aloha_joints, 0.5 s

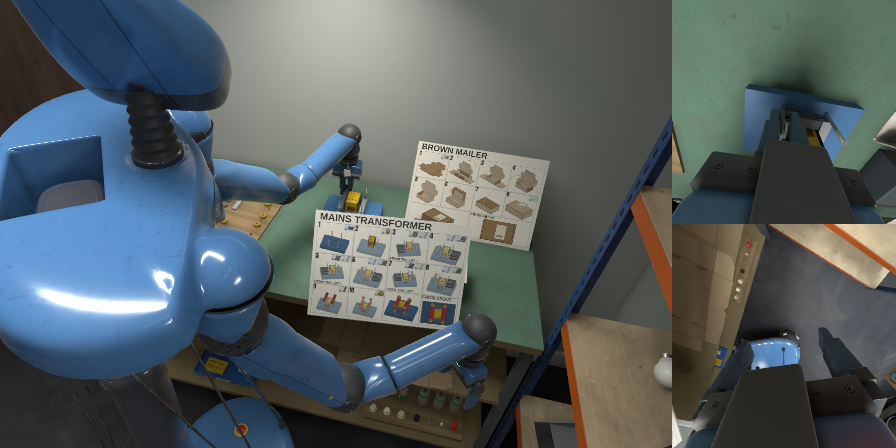R joints 3 27 81 0 -108 -3, 590 -242 876, 0 0 -100, 0 -100 0, 94. L joints 30 48 55 0 -102 25, 611 520 935, 0 0 -100, 81 -58 0, 15. Torso joints 679. Base. Camera 34 -693 1936, 31 69 -65, 92 -38 4
[0.521, 0.833, 0.954, 0.003, -1.785, 0.430, 0.16, 0.051, 0.471, 1.416, 0.000, -1.887, -0.051, 1.00, 0.679, 0.000, 0.000, 0.000]

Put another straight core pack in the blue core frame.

[0.519, 0.827, 0.942, 0.004, -1.764, 0.433, 0.00, 0.051, 0.471, 1.416, 0.000, -1.887, -0.051, 1.00, 0.679, 0.000, 0.000, 0.000]
